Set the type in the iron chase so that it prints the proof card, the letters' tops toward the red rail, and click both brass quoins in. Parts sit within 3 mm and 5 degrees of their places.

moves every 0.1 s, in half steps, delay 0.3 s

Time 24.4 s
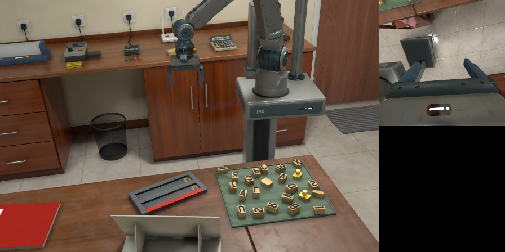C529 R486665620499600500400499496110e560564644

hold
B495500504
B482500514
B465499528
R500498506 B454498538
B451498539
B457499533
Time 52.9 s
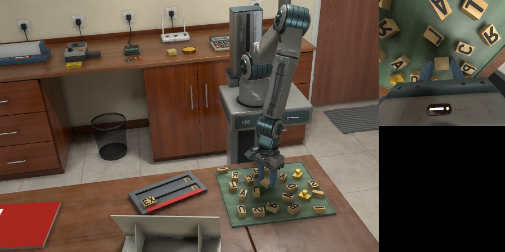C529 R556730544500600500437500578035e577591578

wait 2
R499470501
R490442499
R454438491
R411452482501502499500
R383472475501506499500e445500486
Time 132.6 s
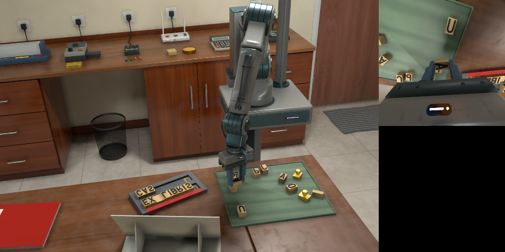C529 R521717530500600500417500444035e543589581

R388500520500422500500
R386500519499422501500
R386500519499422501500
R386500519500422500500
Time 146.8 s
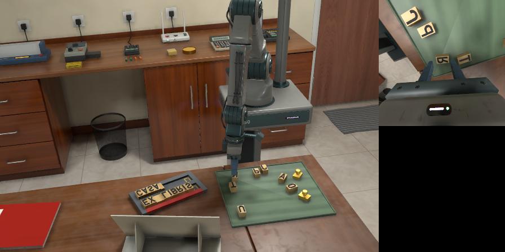C529 R528723556500600500483500401044e540583588

R500520500
R500514500
R500508500
hold
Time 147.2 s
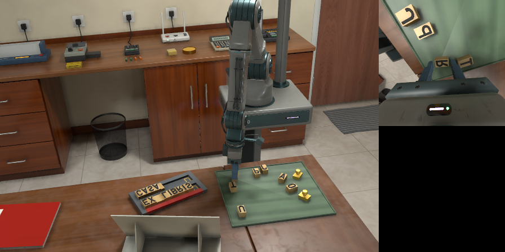C529 R528728555500600500484500401044e539586584

hold
R500500500500500500483
hold
hold
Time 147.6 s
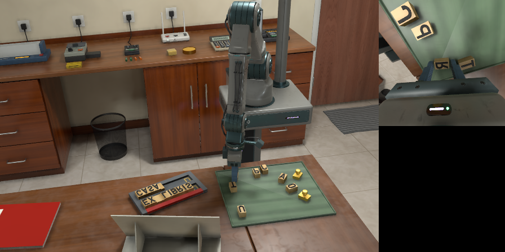C529 R528730555500600500484500401044e539587583

hold
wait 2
R500474500
R494448500500502500500
R470440497500518500500
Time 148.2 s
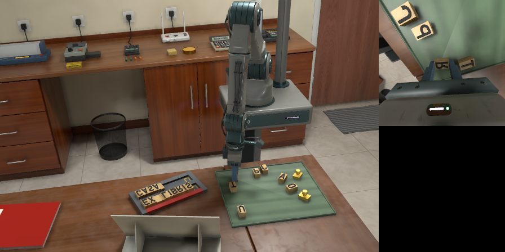C529 R528730555500600500484500401035e539587583

R444450493501538499500e497478530
R434470489501558499500e494494513
R438486488500568500500e493504499
R440494489500572500500e492510488
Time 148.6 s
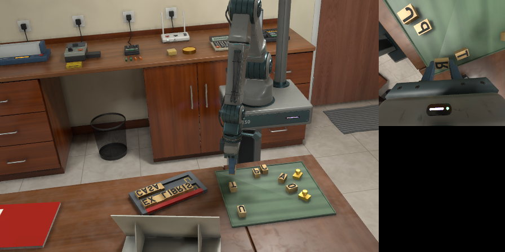C529 R522719555500600500470500405035e539581591

R439498490500574500500e492512485
R439500490501574501500
R439500490501572501500
R440498489499572501500
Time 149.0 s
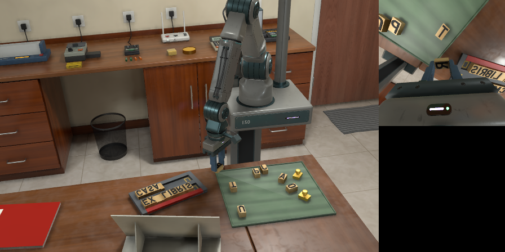C529 R509716552501600500426500432035e537582589

R440500492499572501500
R439500490500572500500
R440500489500572500500
R439500490500574500500
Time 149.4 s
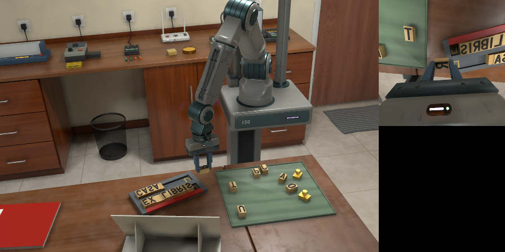C529 R496716551500600500402500480035e536586585

R440500492500574500500
R439502490500572500500
R439502490500572500500
R439506490499574501500e490540472
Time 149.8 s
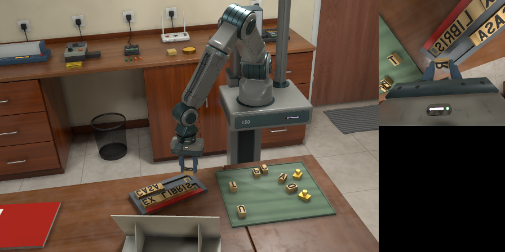C529 R483716549500600500406500534035e533592581

R441510490499570501500
R450518490500556500500
R459524495500540500500
R477518498500522500500
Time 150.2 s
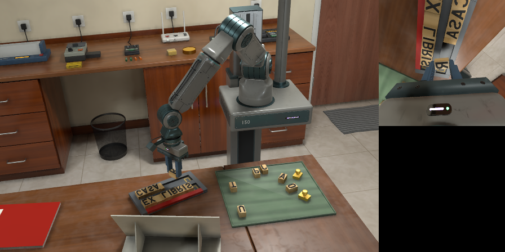C529 R470718547500600500437500577035e530600575

R493506499
hold
hold
R500506500
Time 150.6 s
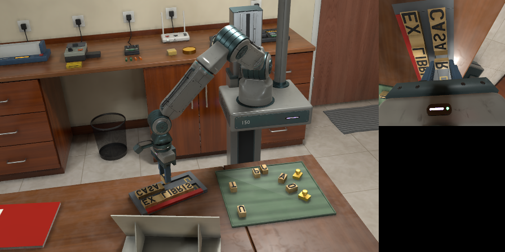C529 R464721546500600500453500588035e527606572

R500514500
R500522500
R500526500
R500524500
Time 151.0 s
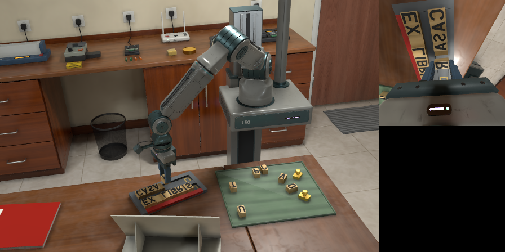C529 R464723546500600500453500588035e527606572

R499520499
R497516497
R497510497
hold
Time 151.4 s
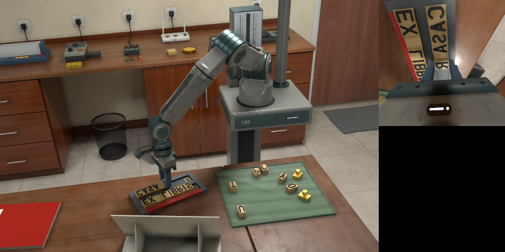C529 R464728546500600500452500588035e525610571

hold
R497500500500500500510
R497500500500500500509
hold
hold
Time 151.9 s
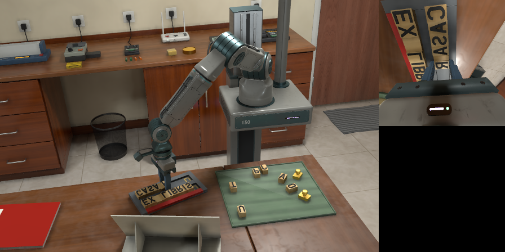C529 R464729546500600500452500588035e525611571

R503496500
R508474500
R523452499500496500500
R561454495500484500500
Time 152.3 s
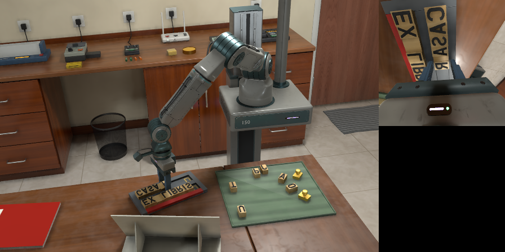C529 R463729546500600500452500588044e525611571

R600468491500470500500
R624484488500458500500e573450512
R628494489500450500500e571458510
R628500489500448500500
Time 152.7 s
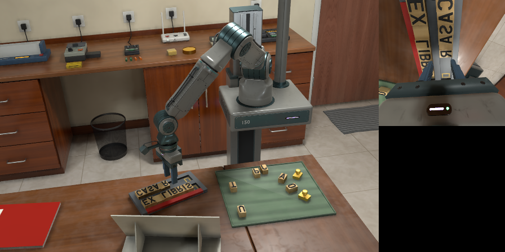C529 R475720544500600500443500582044e533601573

R628500489500448500500
R628500489501448499500
R628500489501448499500
R627500491500448500500
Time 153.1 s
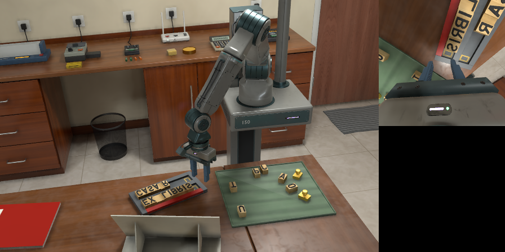C529 R503719542500600499417500555044e548592576

R627500491500448500500
R628500489500450500500
R628500489500450500500
R628500489500448500500
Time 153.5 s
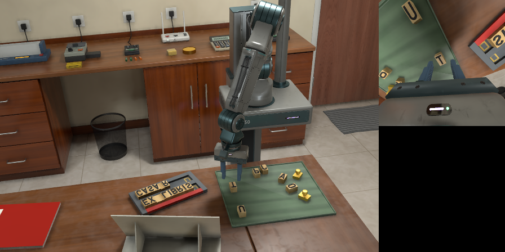C529 R530719539500600500402500519044e560587580

R625500489501448499500e564500509
R616502488501454499500
R603506490500462500500
R579512493500474500500
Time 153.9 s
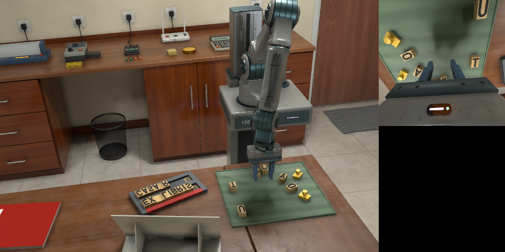C529 R558719536500600500402500481044e573586582

R555516496500486500500
R528512499
R510504498
hold
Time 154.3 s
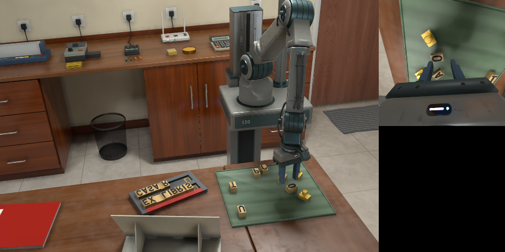C529 R575722535500600500408500462044e582588582

hold
R499510501
R499522501
R499528501
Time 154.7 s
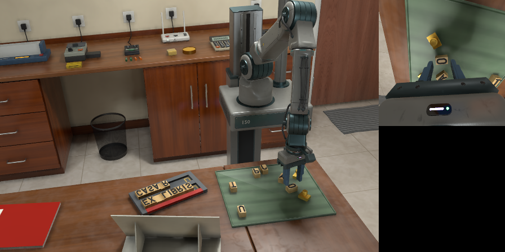C529 R577722534500600500408500461044e583589582

R500528500
R500520500
R500514500
hold
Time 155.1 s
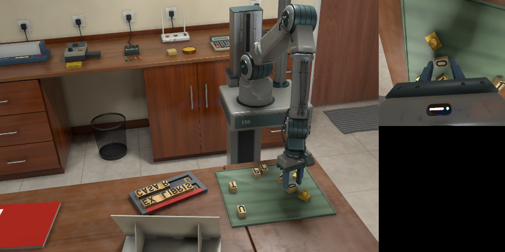C529 R577728535500600500408500462044e583592579

R500502500
R500500500500498500483
hold
hold
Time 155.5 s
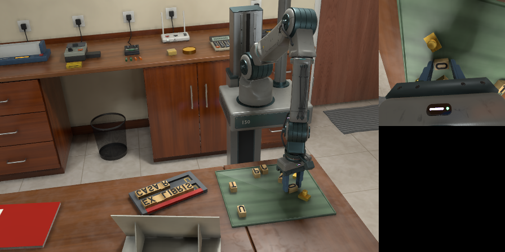C529 R577730535500600500408500461044e583593578

hold
hold
R500500500500500500490
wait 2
R499472499
R492446500
R455438508500490500500
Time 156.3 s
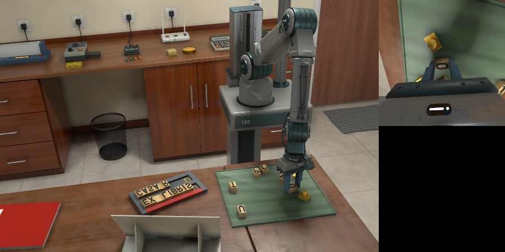C529 R577730535500600500408500461035e583593578

R414450512500476500500
R386470513501460499500
R377486513500446500500
R376496515500440500500
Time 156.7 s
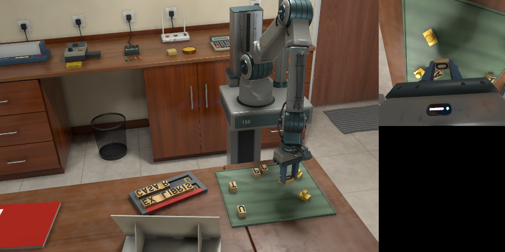C529 R568718536500600500412500453035e576585584

R375500516500440500500e408498503
R373500515500440500500
R373500515499440501500
R373500515499440501500
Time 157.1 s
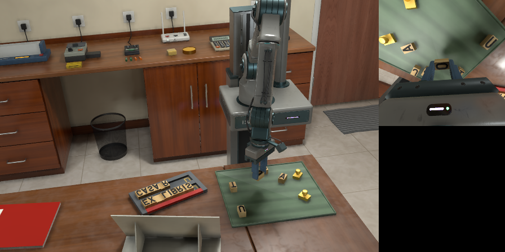C529 R541717539500600500438500421035e555583584

R373500515500440500500
R373500515500440500500
R373500515500440500500
R375500516500438500500
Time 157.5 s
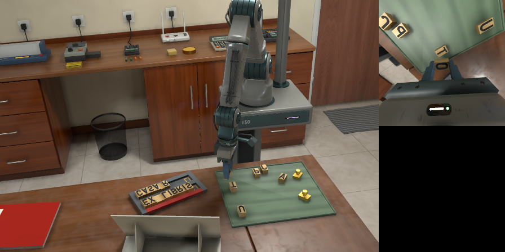C529 R514717543500600500478500402035e535584588

R378500516500440500500e421526528
R386504513499446501500
R401510511499454501500
R425518508500468500500
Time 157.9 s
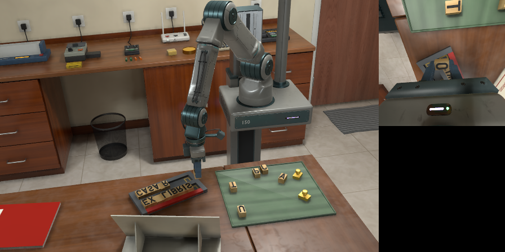C529 R487717546500600500523500403035e516589594

R449524505500484500500
R475518501499494501500
hold
hold
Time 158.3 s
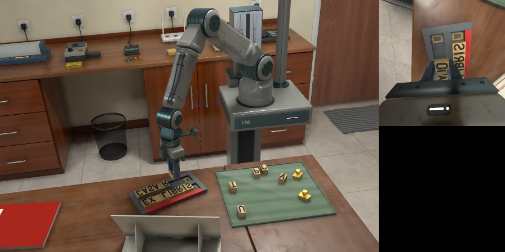C529 R470720549501600500546500411035e504596597

hold
hold
hold
R501506501501498499500
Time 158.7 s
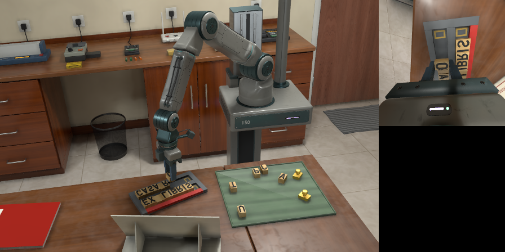C529 R469721549500600499547500412035e503596597

R501514501
R500522500
R500526500
R500526500
R499522499
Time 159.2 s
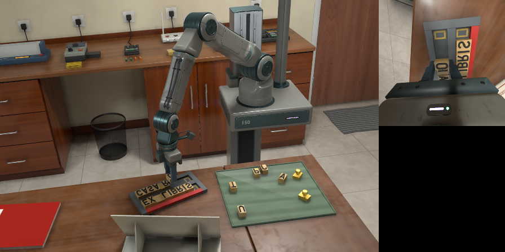C529 R469724549500600500547500412035e502598596

R497514497
R496508499
hold
hold
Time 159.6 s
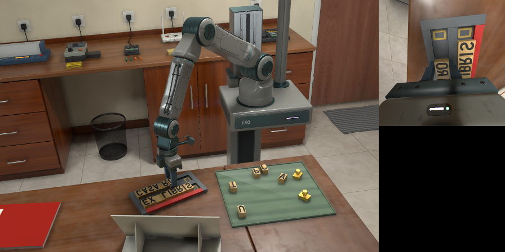C529 R469729548501600500547500412035e501601595

R500500500
hold
R500500500500500500510
R500500500500500500509
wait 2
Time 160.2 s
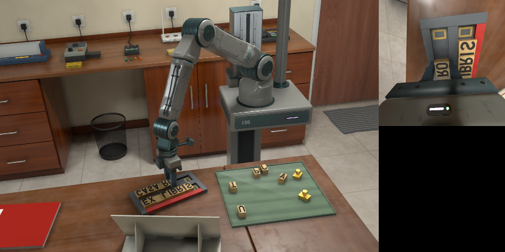C529 R469729548500600500547500412035e501602595

R500496500
R507474501
R523452504
R564452512499504501500
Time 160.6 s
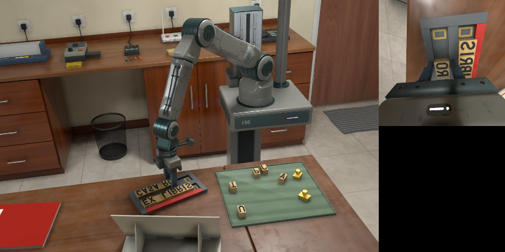C529 R469729548500600500547500412044e501602595

R604468521500510500500
R626486525500514500500
R629496527500516500500e579456487
R629500527501516499500
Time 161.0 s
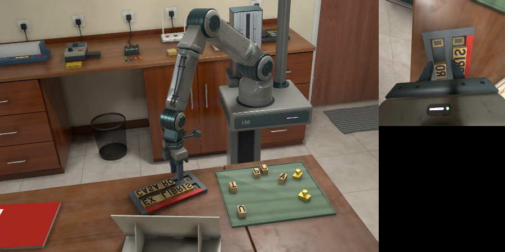C529 R481720551500600499544500410044e509591597

R630500526501516499500
R630500526500516500500
R630500526500516500500
R630500526501516499500
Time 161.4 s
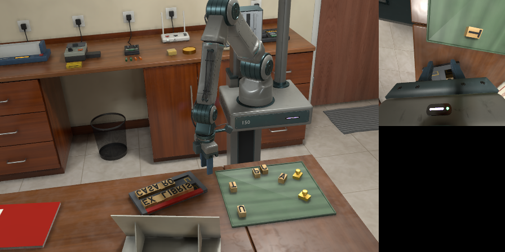C529 R509720556500600500534500406044e526583595

R627500526501516499500
R619502524500516500500
R606506523500514500500
R583512518501508499500
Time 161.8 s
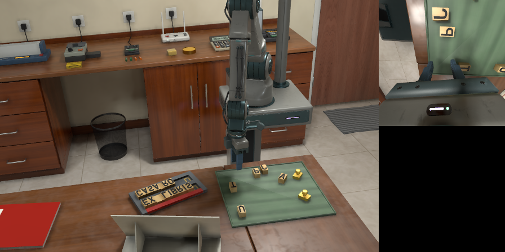C529 R537719561500600500522500402044e544578593

R559516513501504499500
R530512506
hold
hold
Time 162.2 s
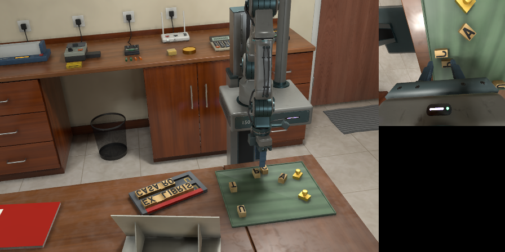C529 R555722565500600500515500401044e557578590

R500500500500500500500
hold
hold
R500510500
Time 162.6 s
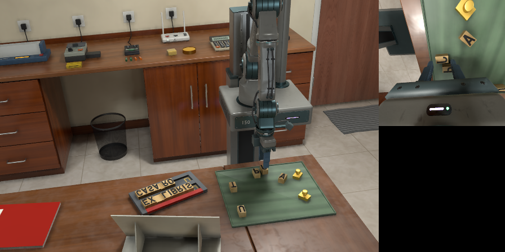C529 R557722565500600500515500401044e558579590

R501522499
R501528499
R500526500
R500520500
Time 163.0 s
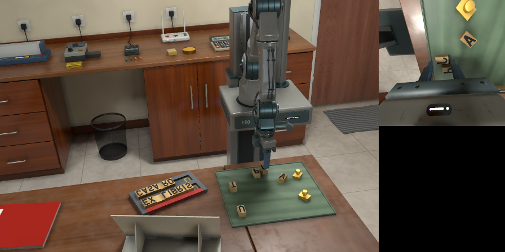C529 R557725565500600500515500401044e558580588

R500514500
hold
R500502500
R500502500500500500483
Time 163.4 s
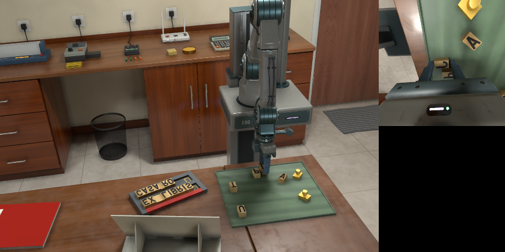C529 R557729565500600500515500401044e558584584

hold
hold
hold
hold
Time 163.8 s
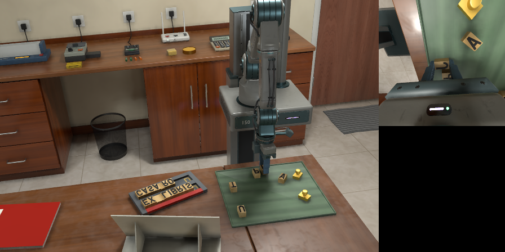C529 R557730565500600500515500401035e558584583

hold
R500472500
R493446499500504500500
R464438495500520500500e484456553
R434450489500540500500e472470543
R421470486500558500500e469486523
R424486488500568500500e473498506
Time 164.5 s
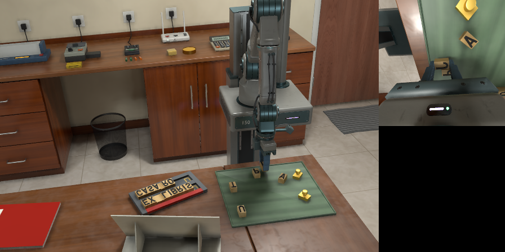C529 R556722565500600500512500401035e556578591

R429496487500574500500e480506495
R429500487500576500500
R429500487500576500500
R430500488500574500500
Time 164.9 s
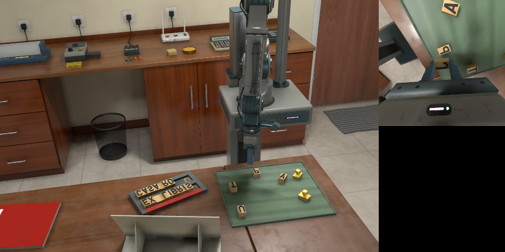C529 R540717562500600500468500405035e550576594

R429500487500574500500
R429500487501574501500
R429500487501574501500
R430500488500574500500
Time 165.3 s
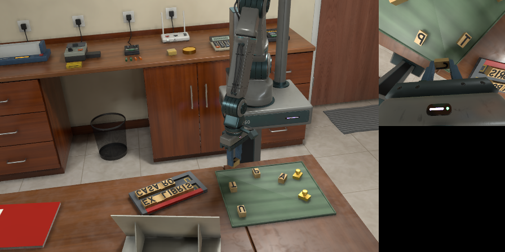C529 R524717560500600500423500437035e546579591

R427500488500576500500
R427498488500576500500
R429500487499574501500
R429500487499574501500e493530469
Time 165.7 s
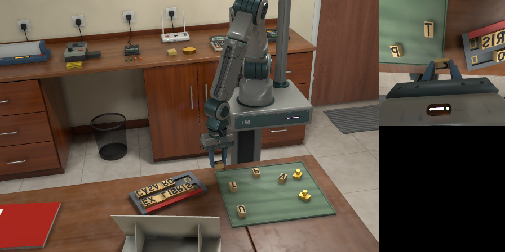C529 R509717557500600500401500487035e543583587

R427500488500574500500
R429502487500574500500
R429506487500576500500
R430510488500572500500
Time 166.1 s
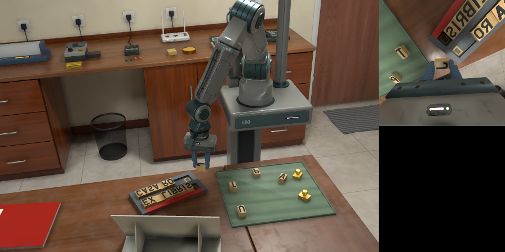C529 R493717555500600500409500542035e541589581

R441518490500554500500
R456524492499534501500
R477518496499516501500
hold
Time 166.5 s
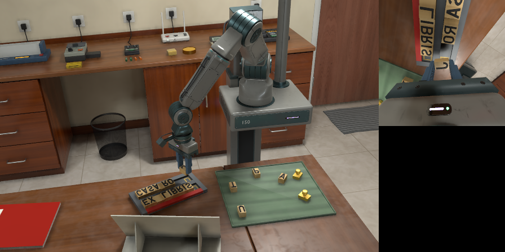C529 R478718552500600500444500583035e536598575

R499500501
hold
R500502500
R500508500
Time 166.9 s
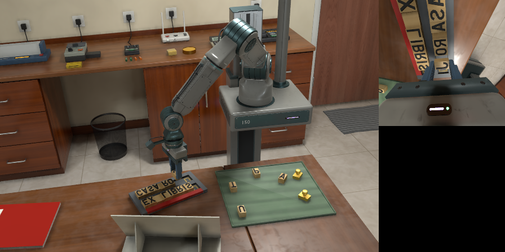C529 R474721551500600500453500588035e534600573

R500514500
R499522499
R499526499
R499524499
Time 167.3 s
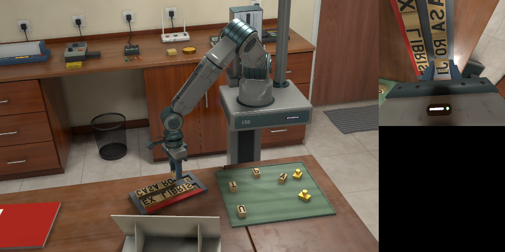C529 R474722552500600500453500588035e533601573

R499520499
R497514497
R496510499
hold
